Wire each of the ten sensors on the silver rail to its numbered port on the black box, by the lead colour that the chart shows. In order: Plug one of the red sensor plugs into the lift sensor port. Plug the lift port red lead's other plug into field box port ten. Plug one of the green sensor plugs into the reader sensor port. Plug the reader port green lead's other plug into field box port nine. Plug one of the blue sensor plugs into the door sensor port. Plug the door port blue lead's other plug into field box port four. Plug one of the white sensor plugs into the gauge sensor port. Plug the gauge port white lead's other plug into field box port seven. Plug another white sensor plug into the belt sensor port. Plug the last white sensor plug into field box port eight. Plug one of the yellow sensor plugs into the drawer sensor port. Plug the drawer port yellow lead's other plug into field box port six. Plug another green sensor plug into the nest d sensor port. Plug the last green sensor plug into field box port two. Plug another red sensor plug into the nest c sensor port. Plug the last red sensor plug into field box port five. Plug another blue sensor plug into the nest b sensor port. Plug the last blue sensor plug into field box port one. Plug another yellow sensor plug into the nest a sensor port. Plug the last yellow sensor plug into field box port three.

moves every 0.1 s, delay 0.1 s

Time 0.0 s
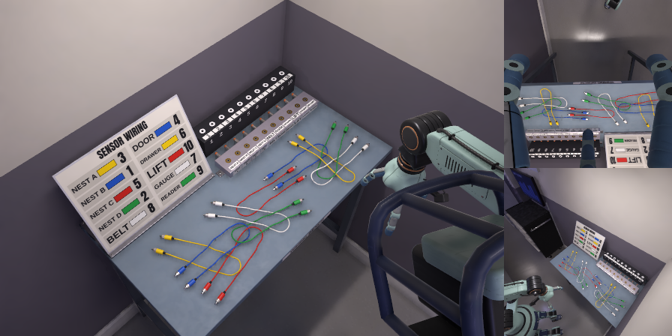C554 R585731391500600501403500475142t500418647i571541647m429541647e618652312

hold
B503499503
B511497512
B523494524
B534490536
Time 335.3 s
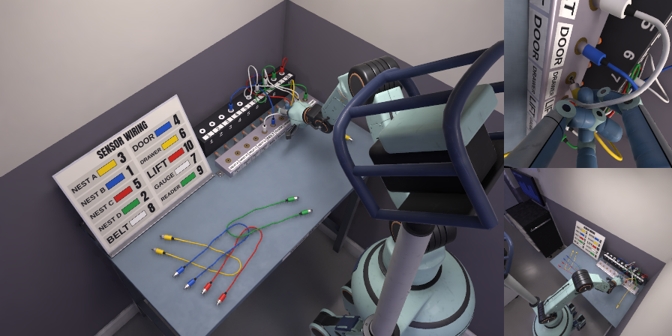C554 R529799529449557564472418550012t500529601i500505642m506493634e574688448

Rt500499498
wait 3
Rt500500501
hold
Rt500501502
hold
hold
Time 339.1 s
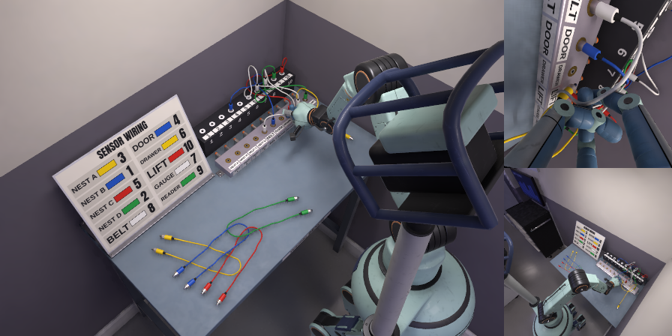C554 R532795524449557564472418550012t500528602i500505642m506493634e576682444

Ri515504504m485512511
Rt500500498m486511510
Rm486511510
Rt500499498m487509506
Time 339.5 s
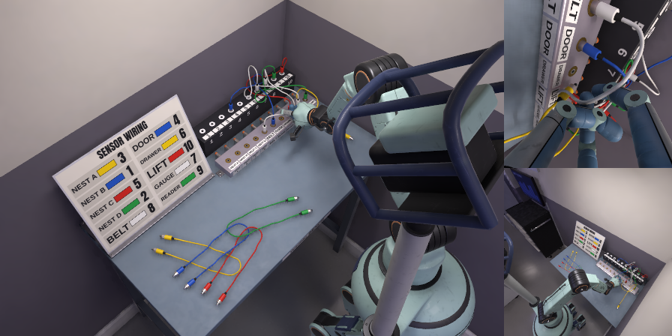C554 R532795524449557564472418550016t500529602i512508646m496501642e576683444

hold
hold
Rt500500501
hold
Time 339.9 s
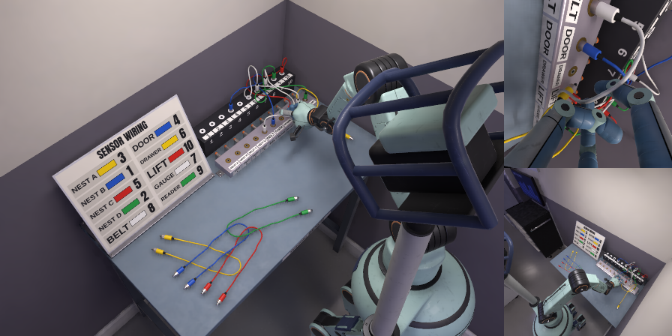C554 R532795524449557564472418550025t500528601i515509646m486508646e576683444

Rt500500502
Rt500500501
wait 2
R502496498499501501500
R504492496498502502500
R504493498495507504500
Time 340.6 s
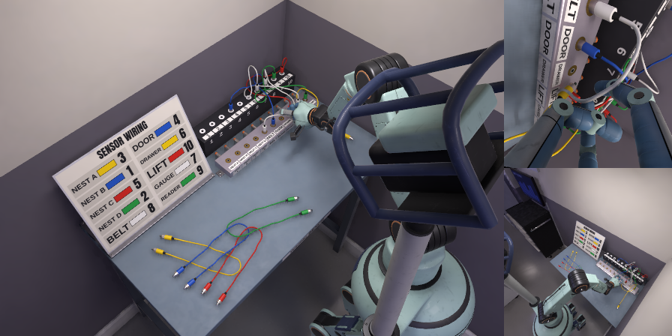C554 R532794523449557564473418551026t500528602i515509646m485508646e576682443

R502497500492511507500
R501500501491513508500
R501500501491514508500
R501500501490514508500
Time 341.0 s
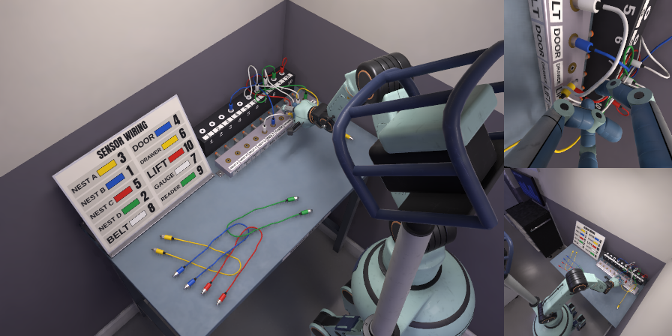C554 R534792523454560566491423563026t500528602i515509646m485508646e576680441

R502500501490513508500
R502499501491513508500
R501498501491514508500
R501499501491513508500
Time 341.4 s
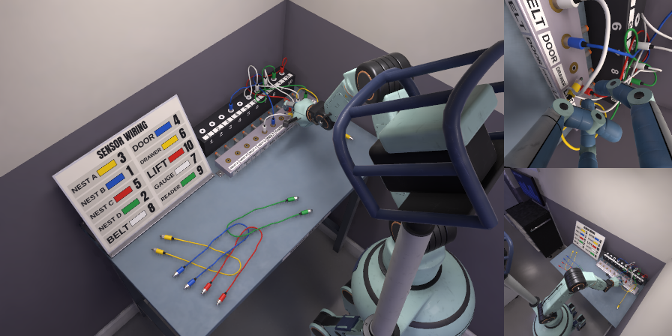C554 R534792524459563565511432573026t500528602i515509646m485508646e575679439

R501500501491513508500
R502500501490513508500
R501499501490514508500
R501499502491514508500
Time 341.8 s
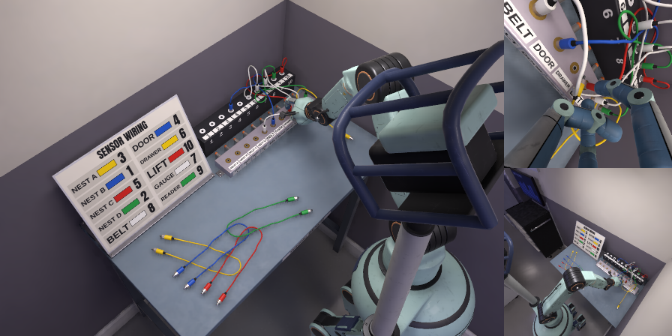C554 R535792524464569563537448577026t500528602i515509646m485508646e575678438

R501499501491513508500
R502499501491513509500
R502499502491513509500
R502500502490513508500
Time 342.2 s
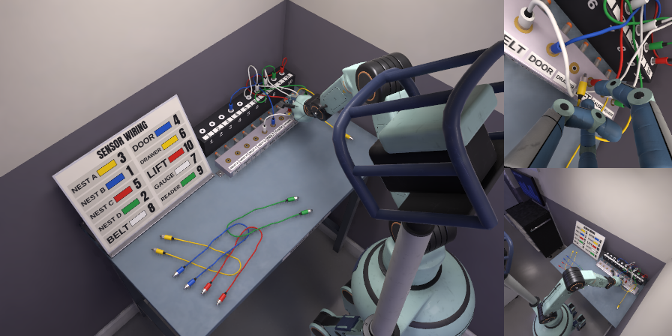C554 R536792525468573560558465573026t500528602i515509646m485508646e575677438

R502500501490513508500
R501499501491514508500
R501499501491514508500
R501500501491512508500
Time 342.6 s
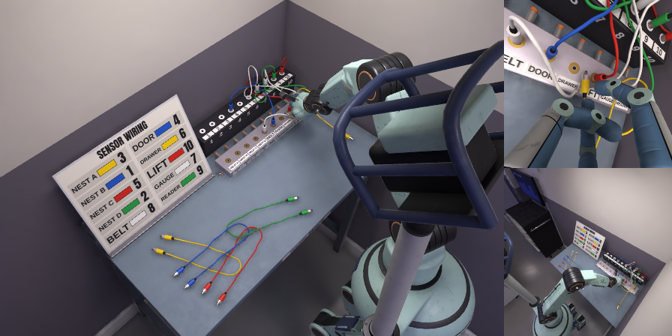C554 R537792525470577556574481565026t500528602i515509646m485508646e576677438

R502501500492511507500
R502502500492511507500
R502502501491511507500
R503502501490512507500
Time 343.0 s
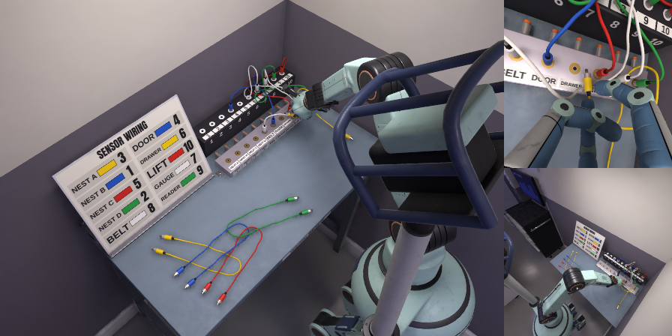C554 R537792525471581552586499551026t500528602i515509646m485508646e576677438

R503502500490513508500
R502502500490513508500
R502502500490513508500
R503502501491514508500
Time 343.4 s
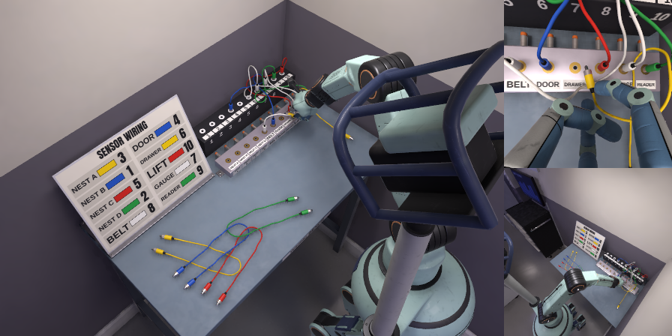C554 R538793525470584545593516533026t500528602i515509646m485508646e577678440

R503501501491514508500
R503501501490514509500
R502501501490514509500
R502502501491513508500
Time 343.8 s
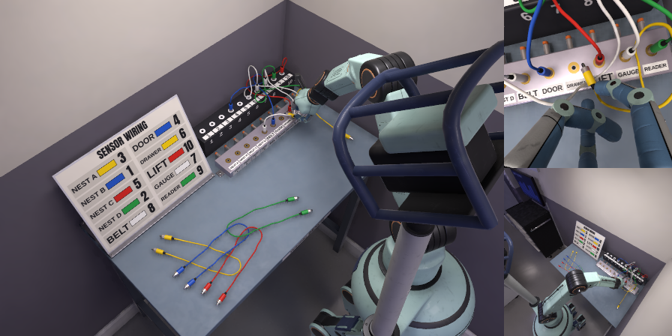C554 R540794526468586539595531509026t500528602i515509646m485508646e578679441

R503502501491513508500
R503502501490514509500
R502502501490513509500
R502501501491513508500
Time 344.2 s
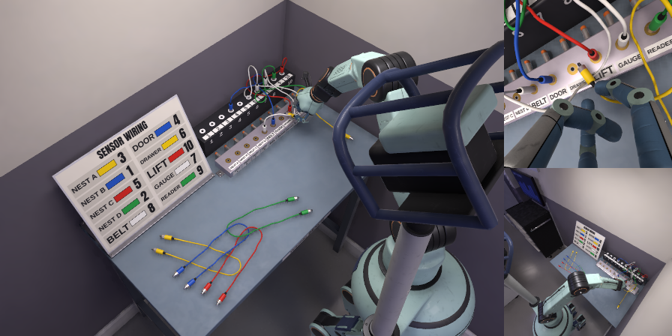C554 R541795526464587533589542485026t500528602i515509646m485508646e580681443

R502501501491513508500
R502502501491513508500
R502502501492511507500
R502501501494508505500
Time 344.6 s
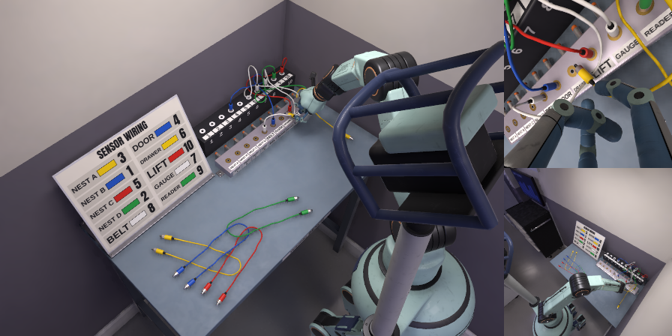C554 R541795526460587528579549462026t500528602i515509646m485508646e581682446

R502502500496505503500
R501504500498503502500
hold
hold
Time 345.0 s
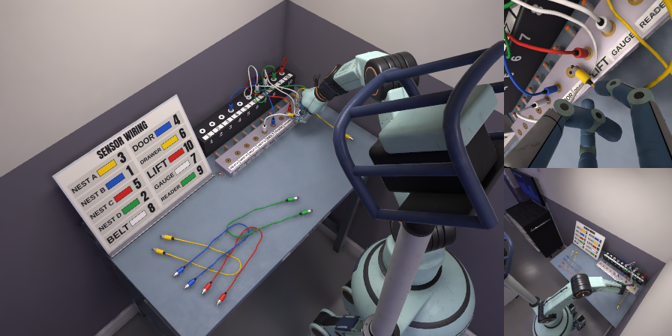C554 R542797526458587527573550454026t500528602i515509646m485508646e582683447

hold
R499503502501498500500
R498506504501497500500
R497509505500497501500
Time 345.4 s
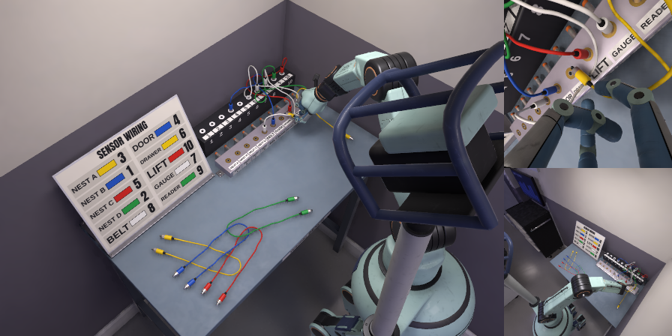C554 R542797527457587527574550455026t500528602i515509646m485508646e582684448

R496509505500497501500
R497507504
R498505502
hold
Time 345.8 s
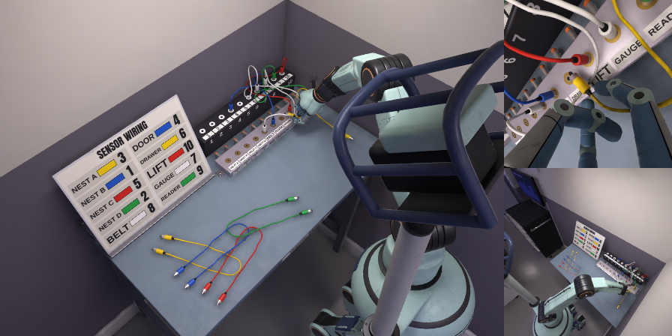C554 R540801529456586525575551458026t500528602i515509646m485508646e581687451

hold
hold
hold
R499500500i492495500m509495499
Ri484490490m517491490
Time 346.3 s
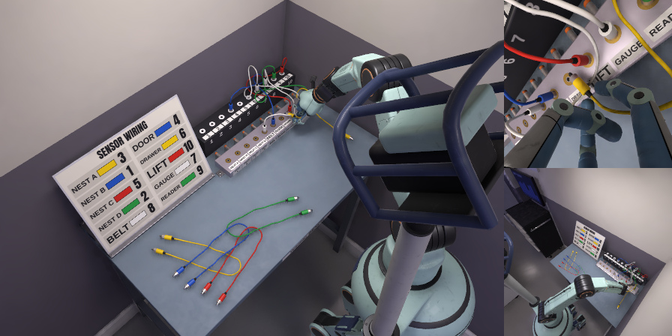C554 R540801529456586525575551458026t500528602i515509646m485508646e581688451

R500500500i484490490m517491490
Ri484491489m516491489
Ri482495488m518495488
Ri481498488m519498488
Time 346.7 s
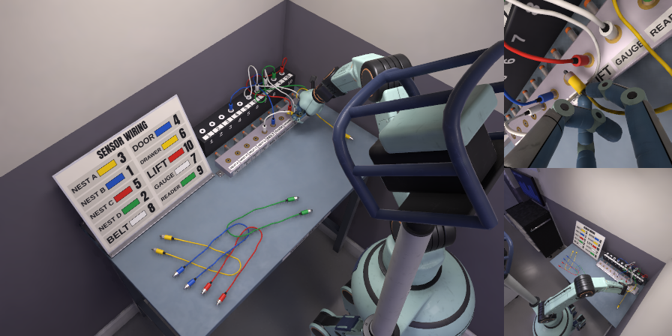C554 R540801529456586525575551458014t500528602i509500642m493499642e581688451

Rt500500499i481500489m519500489
Rt500500498
hold
Ri481499489
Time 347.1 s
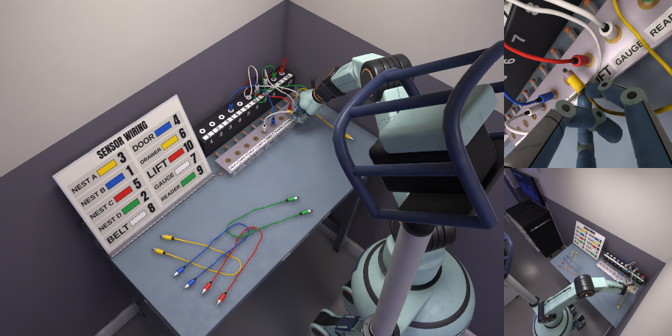C554 R540801529456586525575551458013t500528601i509500642m493499642e581688451

hold
hold
R503488499501500500500
R505475497503500500500
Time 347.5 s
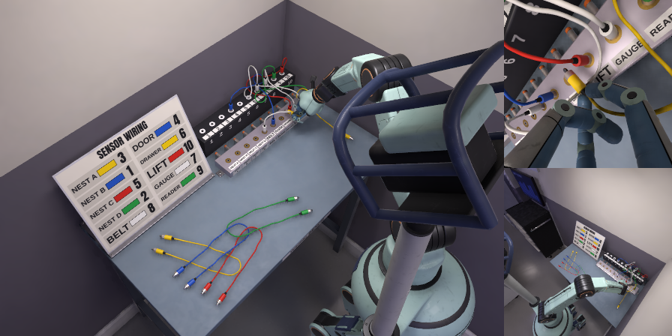C554 R540801529456586525575551458013t500528600i509500642m493499642e581688451

R506465495505499499500
R507460496506496496500
R508452496509490489500
R508445494513485483500
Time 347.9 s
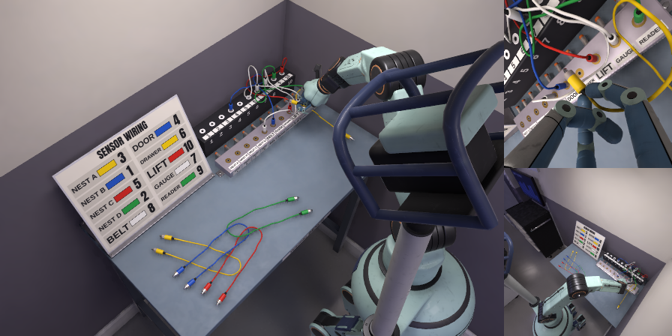C554 R543784527458586531579551466013t500528600i509500642m493499642e584679443

R507440493516481478500
R506438493517480474500
R504440493519479471500
R501446494521478469500
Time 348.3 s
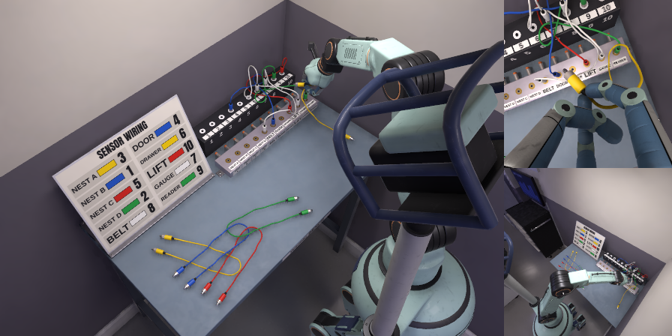C554 R546761525475587541595530496013t500528600i509500642m493499642e585666426

R498458496520477468500
R495472498518477469500
R491488501517477468500
R488504502515477468500
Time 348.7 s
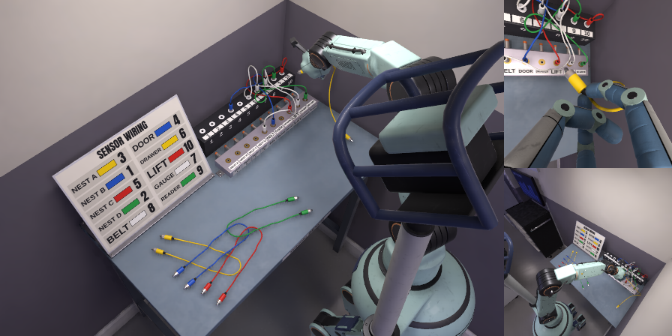C554 R546742523497577564590474535013t500528600i509501642m493499642e584659413

R485521504513475469500
R484535505510473469500
R483546506508472471500
R482553507507471472500
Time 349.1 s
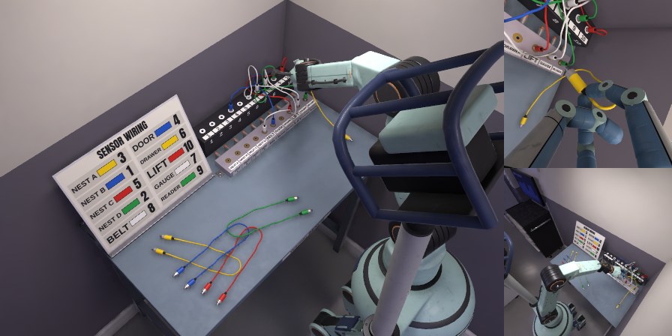C554 R539753525502563577550432554013t500528600i509501642m493499641e578662416

R482554507506470475500
R483554508504470478500
R486548507502475484500
R489541507501481489500
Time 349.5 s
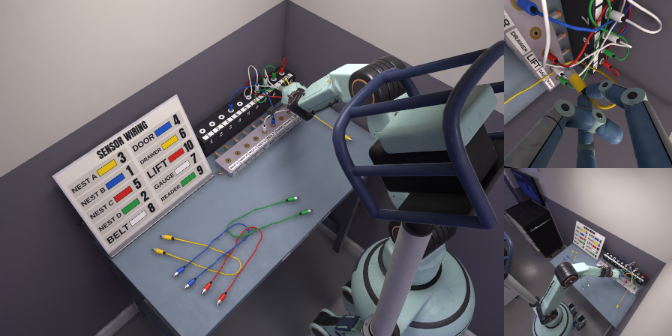C554 R531776528490559580498419559013t500528600i509501642m493499641e570673428

R492532506501484492500
R494524505501486493500
R496515503500490496500
R498508502500495498500
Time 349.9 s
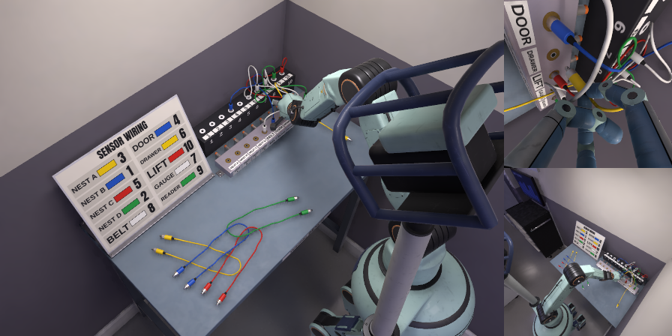C554 R528790530479560578475420555013t500528600i509501642m493499641e566681437

hold
hold
hold
R500503499501500499500
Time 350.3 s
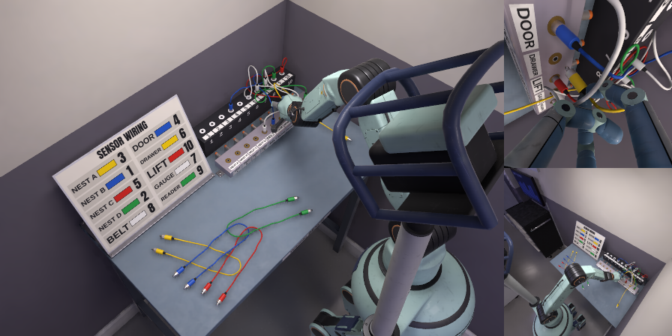C554 R527791531478560577473420554013t500528600i509501642m493499641e566682438

R500506499502500498500
R500507499502500497500
R500507499502500496500
R500506499502500497500
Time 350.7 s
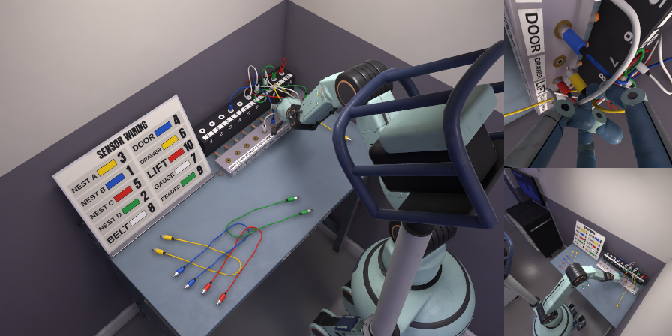C554 R527793530480558579470420552013t500528600i509501642m493499641e565684439

R500505500502500498500
hold
hold
hold
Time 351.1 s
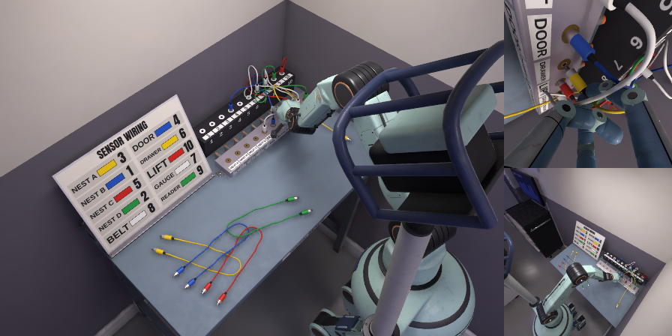C554 R527795530481557580468420550013t500528600i509501642m493499641e563686440

hold
R500502501500500499500
R499504501
R499505500499500499500
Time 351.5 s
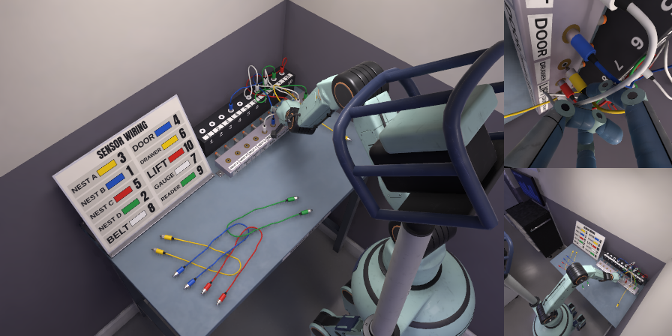C554 R527795530482557580467420550013t500528600i509501642m493499641e563686440

R500504500
R500503500
hold
hold
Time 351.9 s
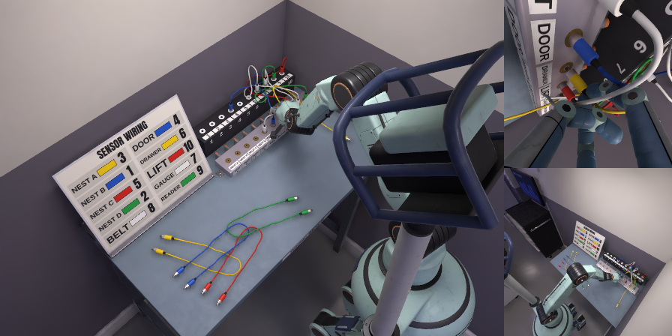C554 R527796530482558579467420551013t500528600i509502642m493499641e563687441

hold
hold
hold
hold
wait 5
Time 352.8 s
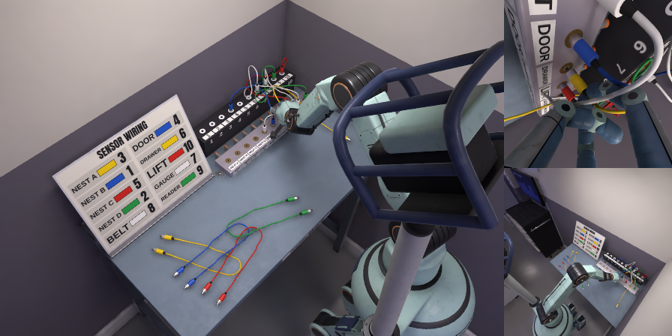C554 R527796530482558579467421551013t500528600i509502642m493499641e563687441

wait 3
R501503500
R501504499
R500506499
R500507499
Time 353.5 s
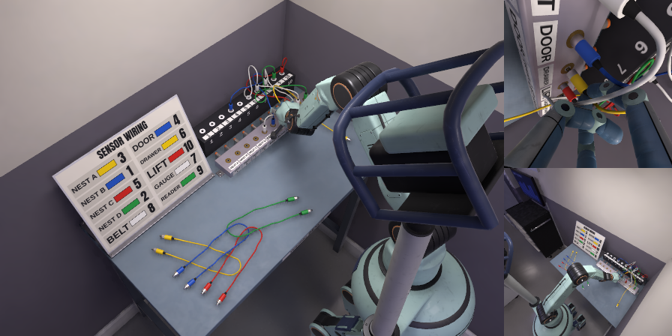C554 R527797530482558579467420550013t500528600i509503643m493500642e563687441

R501508499
R501509499
R501509499
R500510499
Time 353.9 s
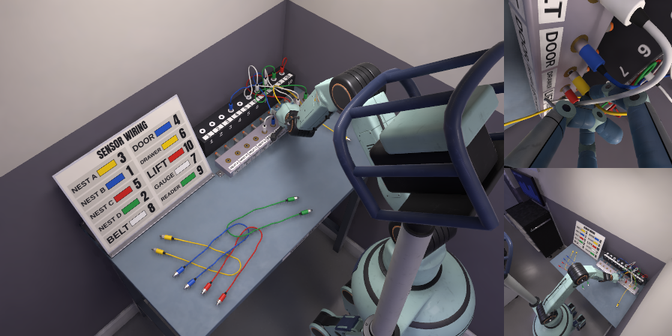C554 R527798530482558580467420550015t500528600i508506643m493502642e562688441

R500511499
R500511499
R500512499t500500501
R500513499
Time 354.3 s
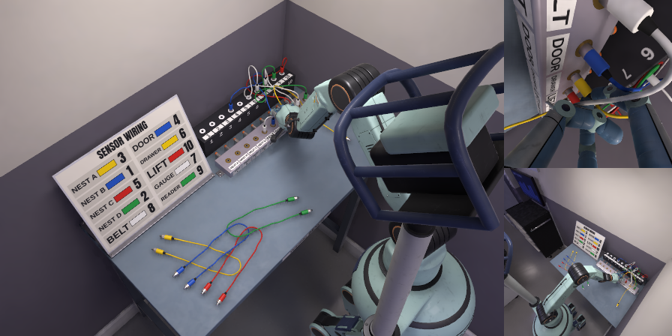C554 R528800530482557580467420550016t500528600i507509643m491503643e562689442

R500512499t500500502
R500514499
R500513500
hold
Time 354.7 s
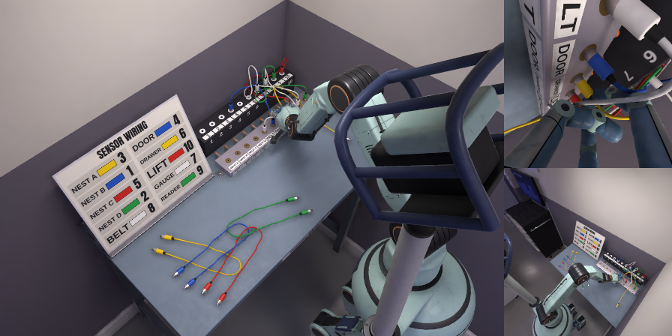C554 R528801529482557580467420549019t500528602i506512643m491506643e561690443

hold
hold
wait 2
R499508502
R499504502
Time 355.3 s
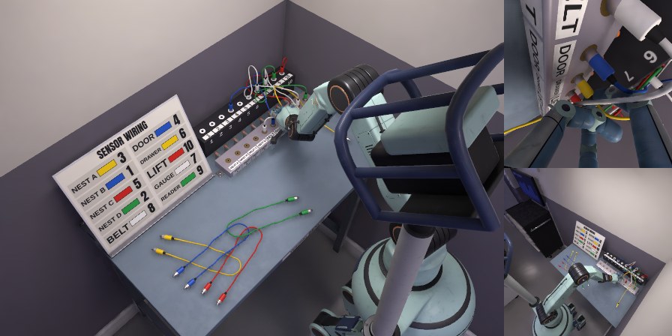C554 R528801529482557580467420549019t500528602i506512643m491506643e561690443

R499499503
R499494503
R499494503
R500495502i482494489m519500490
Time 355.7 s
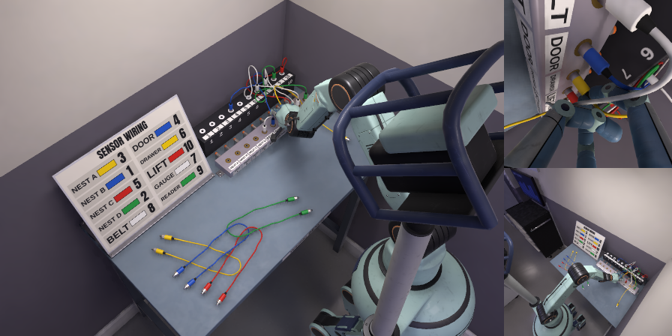C554 R527799530482558579466421551014t500528602i507505642m492499642e562689442

R500496500t500500498
Ri481497489m518503491
hold
hold
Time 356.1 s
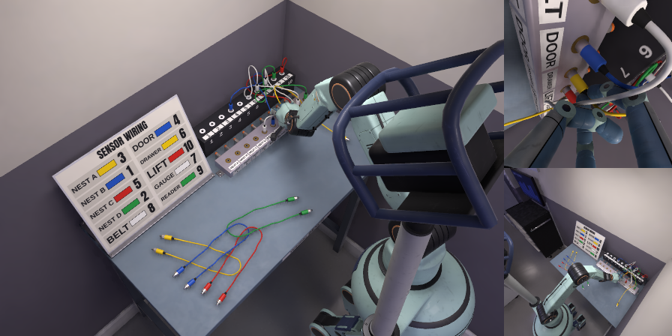C554 R527799530482558579466421551013t500528600i508504642m493497641e562688441

Rm518504491
hold
hold
hold
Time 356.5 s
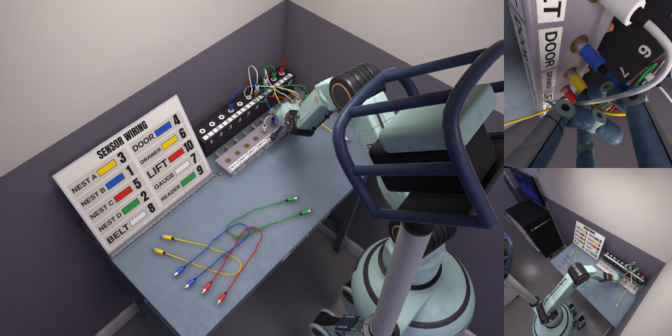C554 R527798530482558579466421551013t500528600i508504642m493497641e562688441

Rt500500502i493500496m506503498
Ri508505499m491505501
Rt500499500m492505500
Ri508505499
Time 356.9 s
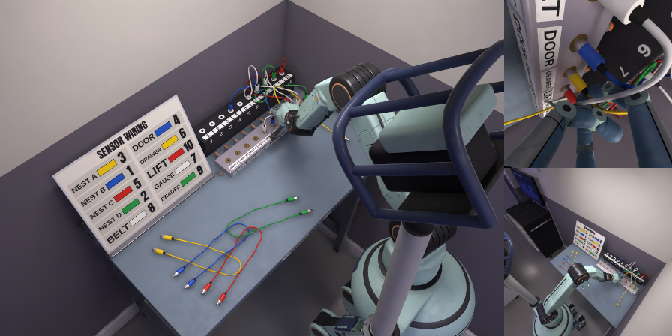C554 R527798530482558579467420550017t500528602i510505641m490499641e562688441

Rt500500499i507504503m492507503
Ri502501504m497506504
Ri499499503m499505504
Rt500500501i498499503m502503503
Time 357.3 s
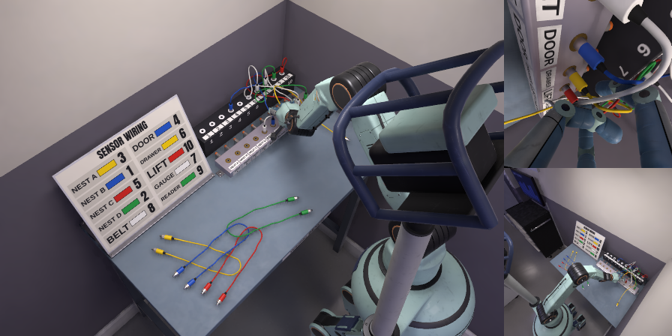C554 R527798530482558579466421551028t500528601i517509644m483507644e562688441

hold
Rt500500502
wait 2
R503495488
R506489476501500499500
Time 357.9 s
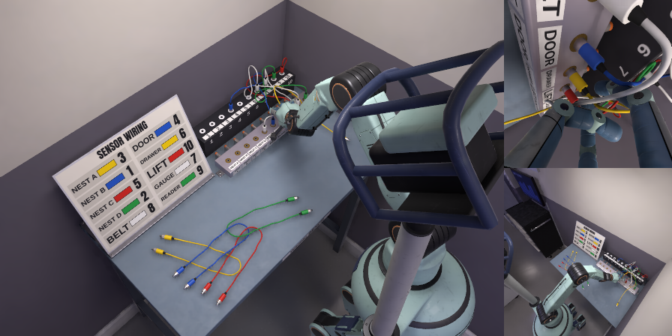C554 R527798530482558579467421551026t500528603i515509646m485508647e562688441

R508487472504499490500
R510489476507499480500
R512492484508501475500
R514495491508503472500
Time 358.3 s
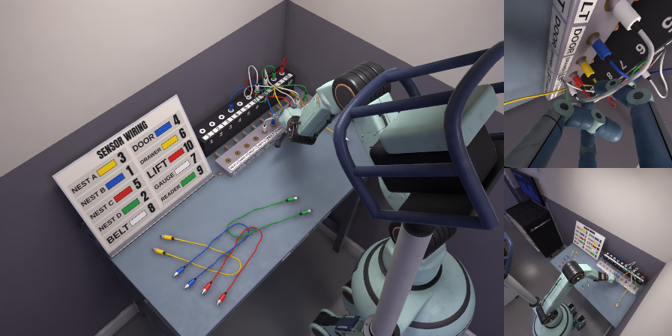C554 R530794521487556582458422547026t500528603i515509646m485508647e562682434

R515497495505505470500
R515498498503506470500
R516499500500508471500
R516500501498510472500
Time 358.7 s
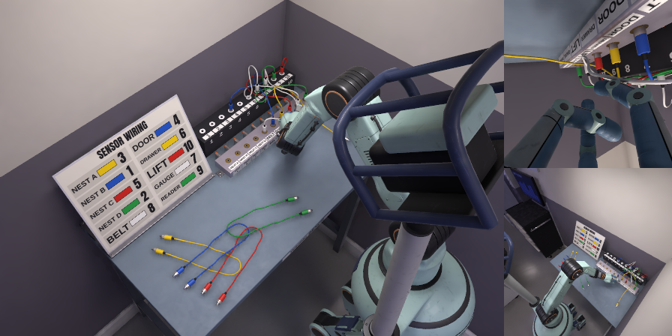C554 R538791517516547587429445543026t500528603i515509646m485508647e556685433

R516501503495512473500
R516502504492514475500
R516502505489516477500
R516502505486518480500
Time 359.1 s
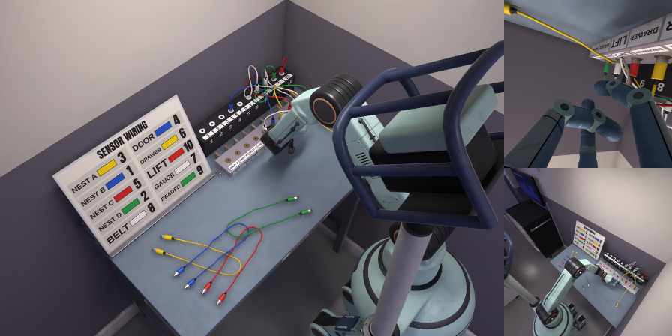C554 R546791518547540579421479558026t500528603i515508646m485509647e550693435

R517503505483519485500
R517503506480518489500
R517503506478517493500
R517504506476517497500
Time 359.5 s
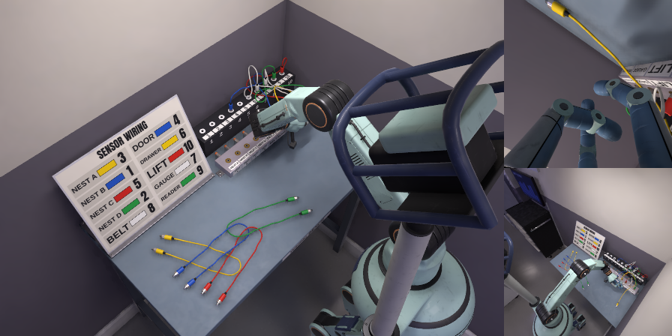C554 R554792520575542552439513578026t500528603i515508646m485509647e548703442

R516504506475516502500
R516504506475514506500
R517505505475511509500
R516506504475509511500
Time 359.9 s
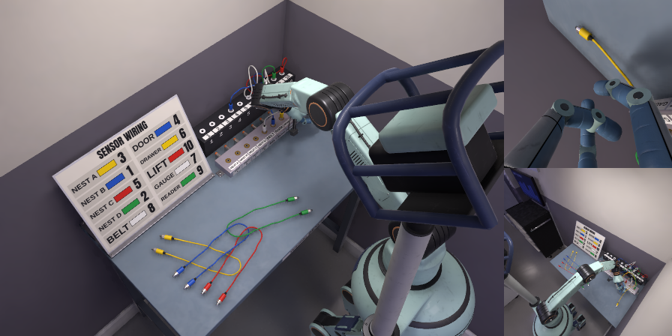C554 R562794521582555515457543579026t500528603i515508646m485509647e553713452

R516506503476507514500
R516507503477506516500
R515508501478504518500
R514510499478502519500
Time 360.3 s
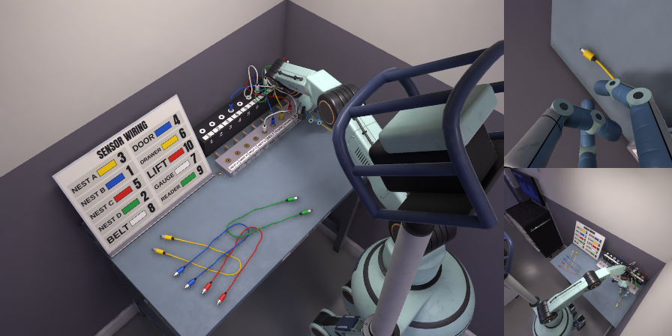C554 R568797522569570482454561565026t500528603i515508646m485509647e562722460

R513511497483500516500
R511512496488500511500
R509512494494500506500
R508512494
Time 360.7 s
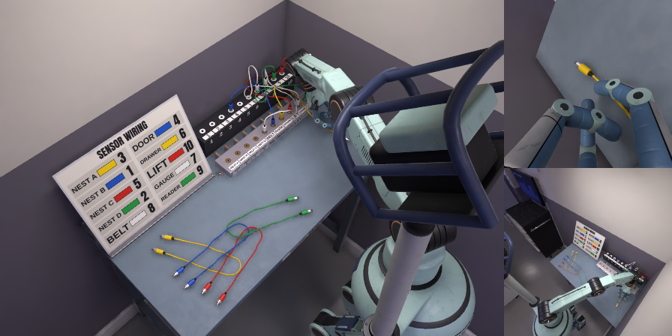C554 R574802520552577462440564548026t500528603i515508646m485509647e570729466

R505507496
R501502499
hold
hold
